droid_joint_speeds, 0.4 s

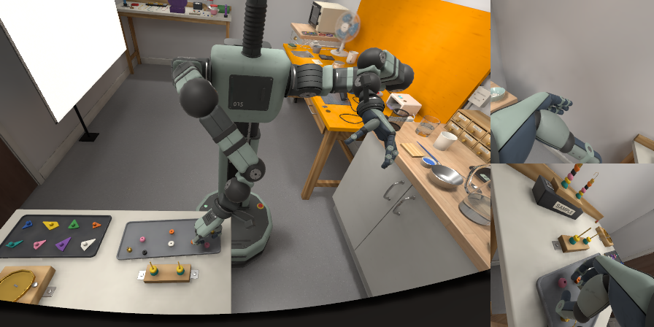R joints 107 -9 38 85 70 -5 62, 508 -127 25, -1 0 -100, 44 -90 -1, 13, tips 14 22 91, 14 57 92, 5 37 62, -8 34 55. L joints 135 80 85 144 76 19 43, 457 261 351, 60 -61 -52, -68 -73 8, 81, tips 13 10 103, 18 -89 104, 3 -89 105, -11 -90 102. Torso joints 774. Base. Camera 861 -95 682, -72 11 -68, 7 99 9

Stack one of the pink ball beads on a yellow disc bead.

[-0.14, -0.02, -0.10, -0.16, -0.07, 0.04, -0.05, 0.84, 0.000, 0.000, 0.000, 0.000, 0.000, 0.000, 0.000, 0.000, 0.000, 0.000, 0.000, 0.000, 0.00, 0.00, 0.00, 0.00, 0.00, 0.00, 0.00, 0.00, 0.000, 0.000, 0.000, 0.000, 0.000, 0.000, 0.000, 0.000, 0.000, 0.000, 0.000, 0.000, 0.000, 0.000, 0.000, 0.000]
